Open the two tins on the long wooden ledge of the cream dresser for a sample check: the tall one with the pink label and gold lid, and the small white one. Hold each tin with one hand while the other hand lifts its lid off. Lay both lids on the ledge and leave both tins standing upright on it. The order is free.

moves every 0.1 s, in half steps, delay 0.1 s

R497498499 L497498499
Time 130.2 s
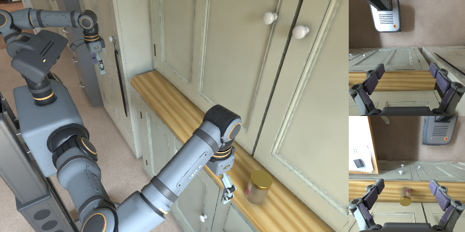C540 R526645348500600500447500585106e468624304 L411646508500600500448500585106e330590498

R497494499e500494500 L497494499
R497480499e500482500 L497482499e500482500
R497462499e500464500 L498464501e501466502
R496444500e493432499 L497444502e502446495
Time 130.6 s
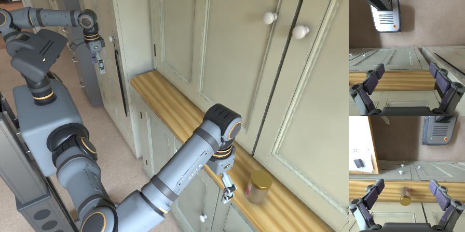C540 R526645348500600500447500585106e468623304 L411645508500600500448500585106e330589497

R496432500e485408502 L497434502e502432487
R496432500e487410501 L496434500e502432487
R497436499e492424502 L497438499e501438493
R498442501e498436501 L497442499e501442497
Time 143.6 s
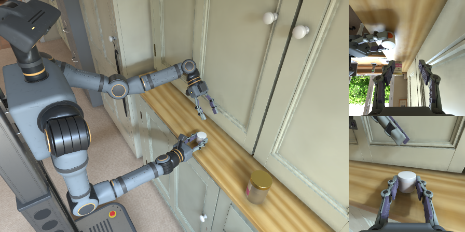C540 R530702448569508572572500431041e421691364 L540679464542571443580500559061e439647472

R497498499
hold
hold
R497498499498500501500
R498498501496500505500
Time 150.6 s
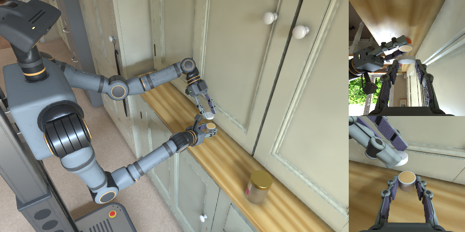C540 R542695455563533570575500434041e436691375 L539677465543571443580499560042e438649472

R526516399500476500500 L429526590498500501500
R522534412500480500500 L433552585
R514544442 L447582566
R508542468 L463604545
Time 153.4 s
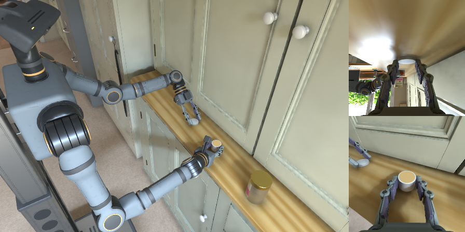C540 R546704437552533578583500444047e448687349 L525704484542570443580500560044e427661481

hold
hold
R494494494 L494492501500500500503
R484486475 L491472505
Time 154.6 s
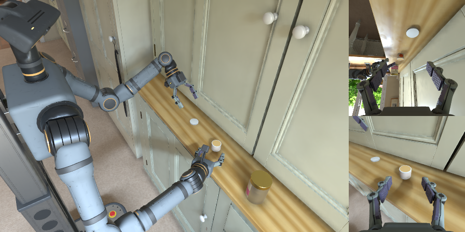C540 R541698422544531584589500454076e450675325 L518677483550571450570500571095e424668476

R505492435510476492505 L478436494499484498500
R502496421511476491500 L488464495
R502498405512476489505
R499500386516476487500
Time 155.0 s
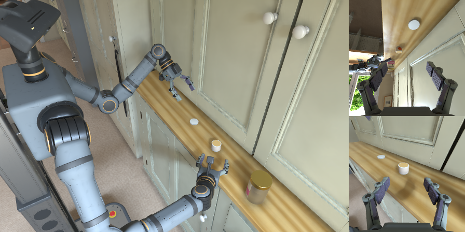C540 R542697412533525591594498466085e455667318 L515665482556571456562500578095e424669473

R498500373516478484506
R498500364516482487500
R501500362512486489506
R513502362508494493500
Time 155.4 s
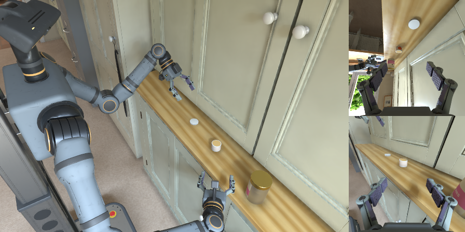C540 R542698390522515596598493479096e458658311 L515664482556571456562500579095e424668473

R529502367502500499500
R552498380496510505500 L497498502
R575492396492518511500
R598482421490526515500
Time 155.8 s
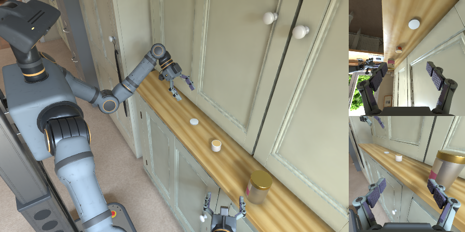C540 R547698371522514597598492479100e461654310 L515664482556571456562500579095e424668473

R608474443488530516500
R597472464487528514500
R575474479489524513500
R547482490
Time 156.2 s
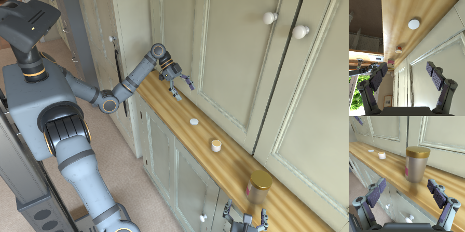C540 R563695360533521592594498467100e467654314 L515664482556571456562500579095e424668473

R523488496496510505500
hold
hold
hold
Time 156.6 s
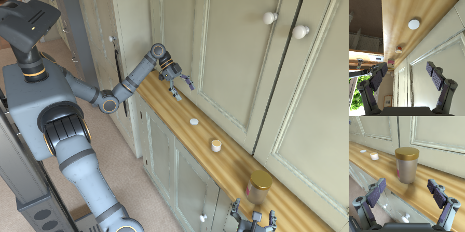C540 R569693358538526589592500460100e470653315 L515664482556571456562500579095e424668473

hold
hold
hold
R495496503 L498498501
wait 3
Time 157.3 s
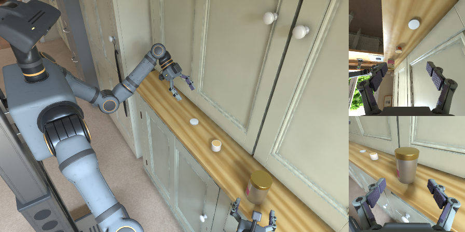C540 R569693359539526589592500460100e469653315 L515664482556571456562500579095e424668473

R502502520
R510508538500500500497
R522516564
R527520577500500500496
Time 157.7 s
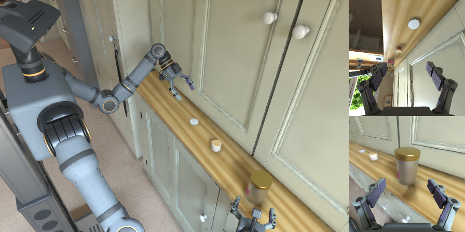C540 R570694362539526589592500460100e470654316 L515664482556571456562500579095e424668473

R528520578
R525514571
R520508557499500498500
R516504546
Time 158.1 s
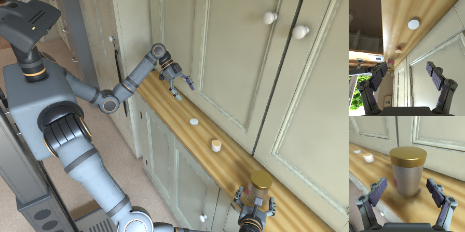C540 R575698374538526589592500460096e474660326 L515664482556571456562500579095e424668473

R508500530
R503498517500500500497
hold
R497496502500500500464
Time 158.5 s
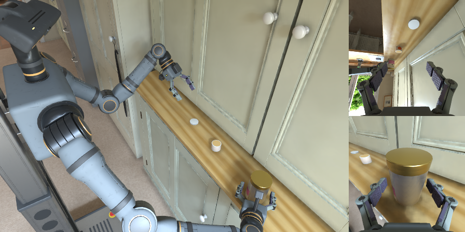C540 R577699379538526589592500461094e476662331 L515664482556571456562500579095e424668473

hold
hold
hold
hold
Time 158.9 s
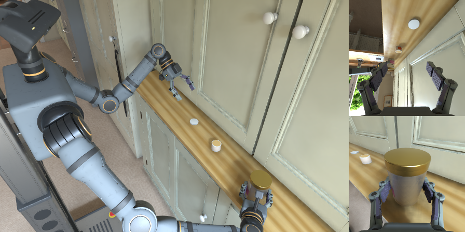C540 R577699379538526589592500460072e476662331 L515664482556571456562500579095e424668473

hold
hold
hold
R494470506
R489442513
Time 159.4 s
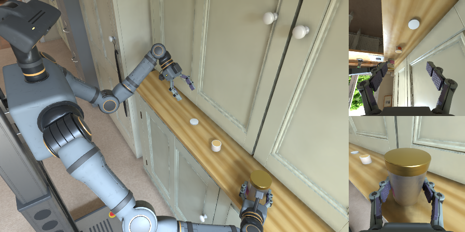C540 R577699379538526589592500461071e476662331 L515664482556571456562500579095e424668473

R475418537499498498500
R456416565500494500500
R438436594500492500500
R428462613502490499500
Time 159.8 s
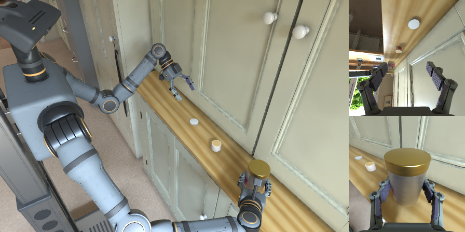C540 R574688385537527589592500461071e473660324 L515664482556571456562500579095e424668473

R423484621502490499500
R422494623502490499500
R422496623502490499500
R420494624500490500500
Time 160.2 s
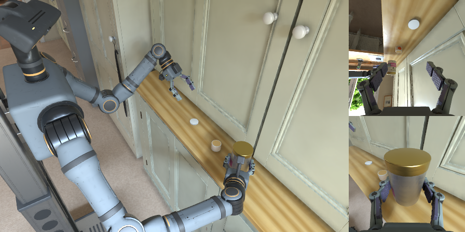C540 R562685404533526591594500466071e468662322 L515664482556571456562500579095e424668473

R420494624500490500500
R420494624500490500500
R422496623500490500500
R425496624502490499500
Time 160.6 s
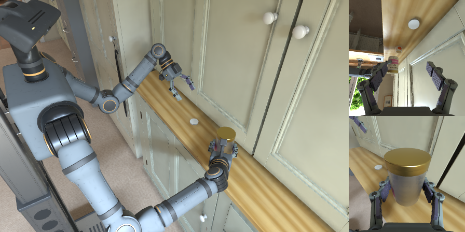C540 R550685424528526592596500471071e464671329 L515664482556571456562500579095e424668473

R425496624500490500500
R423496625500490500500
R423496625500490500500
R421500626500490500500
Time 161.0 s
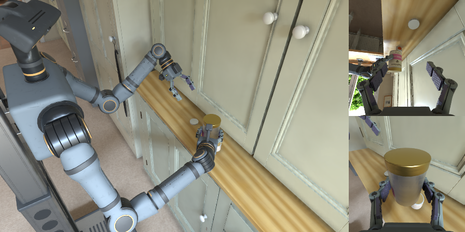C540 R538685444523526594597500476071e458682344 L515664482556571456562500579095e424668473

R423504625500490500500
R422512623500490500500
R424522622500490500500
R425532617500490500500
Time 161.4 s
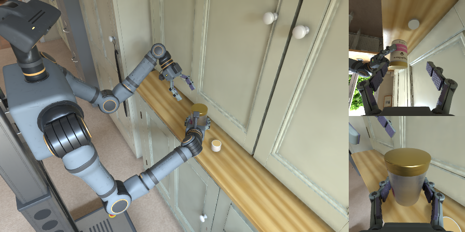C540 R527686463519526595598499480071e450688364 L515664482556571456562500579095e424668473

R436532599500490500500
R450528576
R467518548498494501500
hold
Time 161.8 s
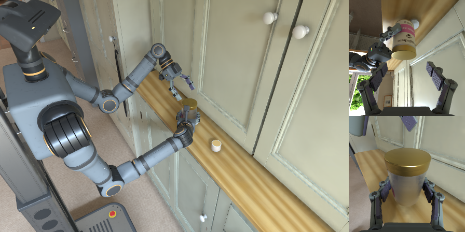C540 R518691479515526595599499484071e441689381 L515664483556571456562500579095e424668473

hold
R495500503
hold
hold
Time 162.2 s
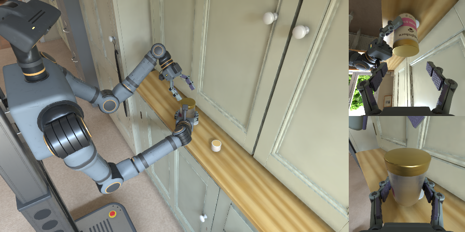C540 R516692481514526595599500486071e439689384 L515664482556571456562500579095e424668473

hold
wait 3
R500498496 L498498497
hold
hold
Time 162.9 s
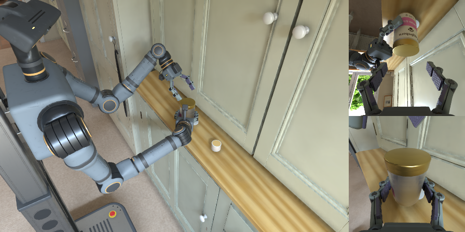C540 R516692481514526595599500486071e439689384 L515664482556571456562500579095e424668473

hold
hold
hold
L499520494
L503544489500500500494
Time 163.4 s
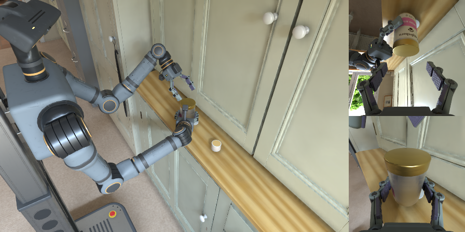C540 R517692480514526595599500486071e440689383 L515664482556571456562500579095e424668473

L505556488
L506552490
L503532494
hold
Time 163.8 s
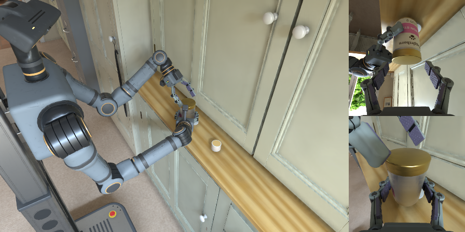C540 R517692480514526595599500486071e440689383 L516672481556571456562500578089e422671470

L497504499500500500500
L497500499500500500472
hold
hold
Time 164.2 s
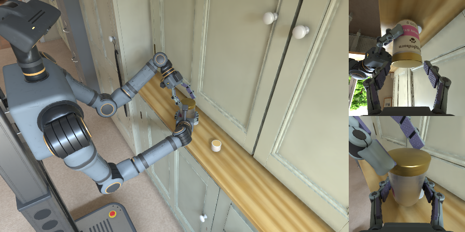C540 R516692480514526595599500486071e440689383 L516674480556571456562500578079e422671470

hold
hold
hold
hold
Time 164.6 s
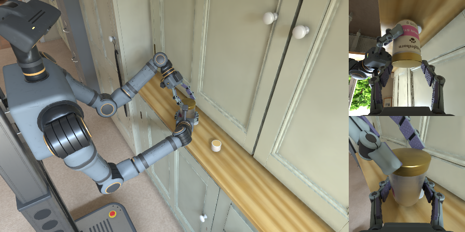C540 R517692480514526595599500486071e440689383 L516674481556571456562500579072e422671470

hold
L496490497
L496482497
L496474497
L497468499
R499504498500500500500 L497460499
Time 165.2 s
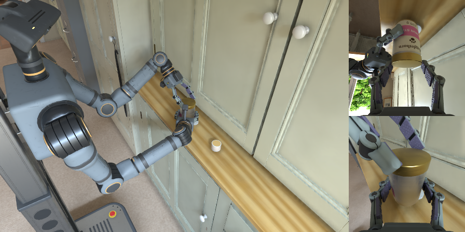C540 R516691480514526596599500486071e440689383 L516673480556571457562500579072e422671469

L497462499
L497460499
L497460499
L497470499
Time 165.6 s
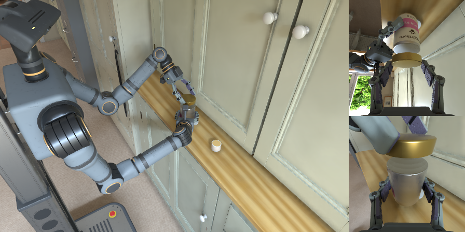C540 R517692480514526596599500486071e440689383 L516667480556571456562500579072e424669471

hold
hold
hold
hold
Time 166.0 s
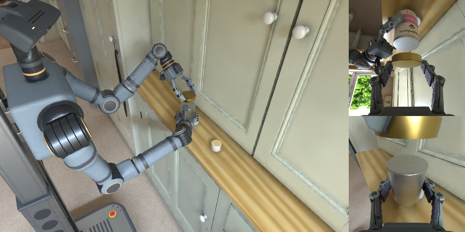C540 R517692480514526596599500486071e440689383 L516663480556571456562500578072e425667471

R511486475500502500500 L492498507
R526474449500504500500 L485498515
R547464416500506500500 L475500525
R559460396500508500500 L470502533
R569464382502508499500 L465510540
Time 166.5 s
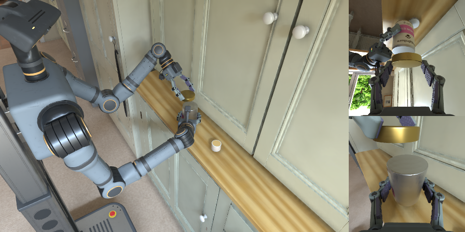C540 R520690474515526595599500484071e443689378 L514663483556571456562500579072e424668473

R573472375502510499500 L462518544
R573482372502510499500 L463532541
R573490372500510500500 L469544535
R575494371500510500500 L477556524
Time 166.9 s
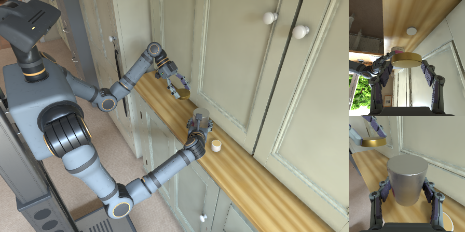C540 R532685455520526595598500480071e453687357 L509666489556571456562500579072e419671479

R577496370499510498500 L485562518
R577496370499512498500 L489566509
R576498369500512500500 L492568507
R576498369500512500500 L493568504
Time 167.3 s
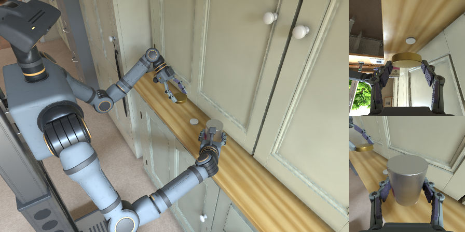C540 R542685437524526594597500476071e461678338 L507674492556570456562500578072e414674481

R576498369500512500500 L493568504
R577498370502512499500 L495568503
R577498370502512499500 L495568503
R577498370501510497500 L495564503
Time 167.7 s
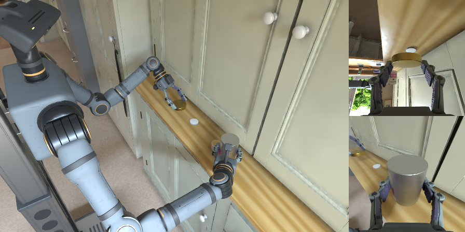C540 R556685413529526592595501469071e466667325 L506687493555571456562500578072e410678479

R576498369499510498500 L495562503
R574502370499510498500 L495554503
R571512376500512500500 L495548503
R557542400 L495538503
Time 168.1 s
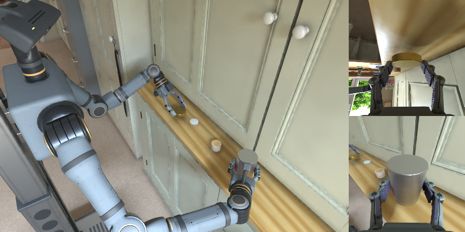C540 R569685393534526591594500465071e470660322 L506697493555571456562500578072e407680478

R537570431500508500500 L495528503
R519576464 L497520502
R506562485 L497516502
R498538497
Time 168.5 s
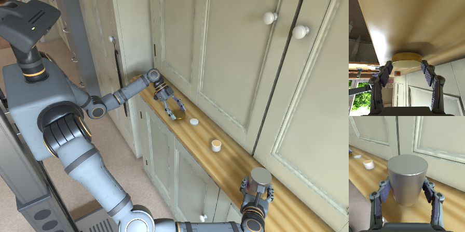C540 R577693379538525589592500461071e475661328 L506703494556571456562500578072e406681478

R496518500 L496506500
hold
R496500500
hold
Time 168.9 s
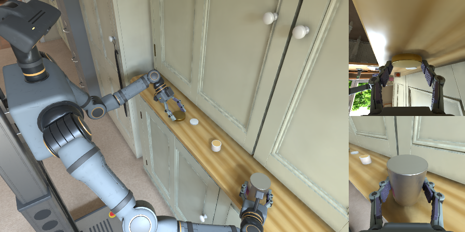C540 R577698379538525589592500460071e476662331 L506705494556571456562500578072e405681478

hold
R496500500500500500523 L497500499500500500520
hold
hold
L498498501
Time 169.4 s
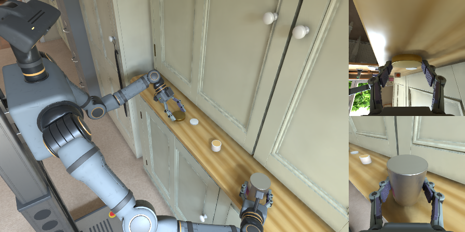C540 R577699379538526589592500460071e477662331 L505705494555571456562500578078e405681477

hold
hold
hold
hold
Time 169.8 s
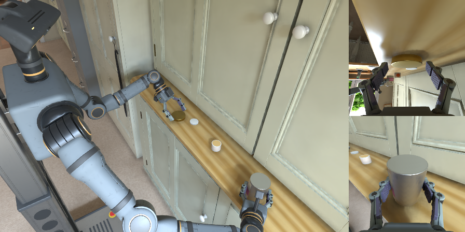C540 R577699379538526589592500460073e476662331 L505705494555571456562500578092e405681477

hold
hold
R491492489 L495486503500500500503
R483486469 L490464506
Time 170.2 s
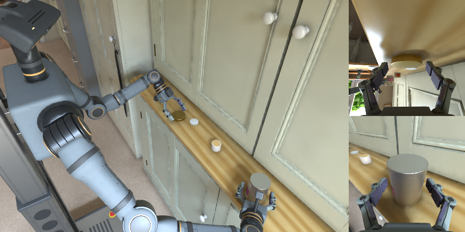C540 R577699378538526589592500460094e476662331 L506705494555571456562500578092e405681477

R472478442500500500503 L477436508500500500509
R461468417 L457414510
R453458403500500500508 L443406509500500500506
R452446401 L438410507
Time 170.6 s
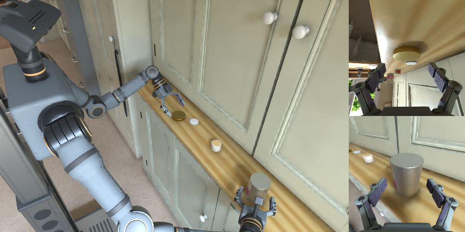C540 R574697371538526589592500460097e473660324 L503697495555571457562500579101e405681479

R457444414499498498504 L446428505
R466448434 L461452503
R477462458502498499500 L478472501
R486476478 L489488501
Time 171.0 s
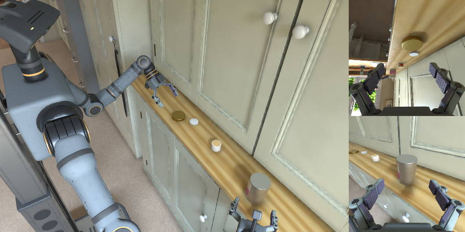C540 R568690357539526588592500460106e468648311 L495685496556571457562499579105e401681483

hold
hold
hold
hold
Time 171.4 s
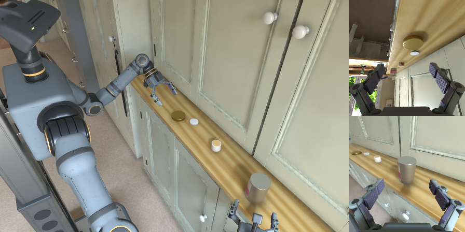C540 R566686353538525589592500461105e468644309 L493683496555571456562500579105e400681484

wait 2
L497498502
R494496501
hold
L497498502
hold
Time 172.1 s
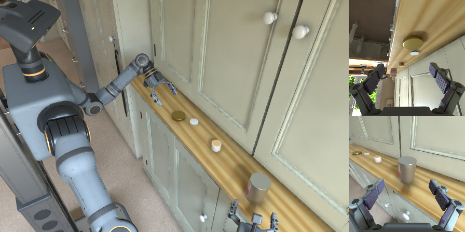C540 R566686353538525589592500461105e468644309 L493683496555571456562500578105e400681484

hold
hold
hold
hold
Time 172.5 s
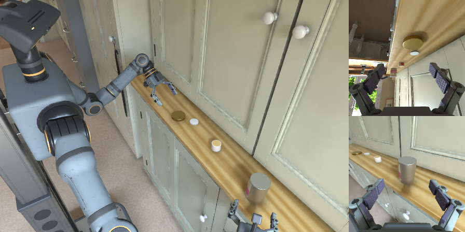C540 R566686353538525589592500461105e468644309 L493683496555571456562500578105e400681484

hold
hold
hold
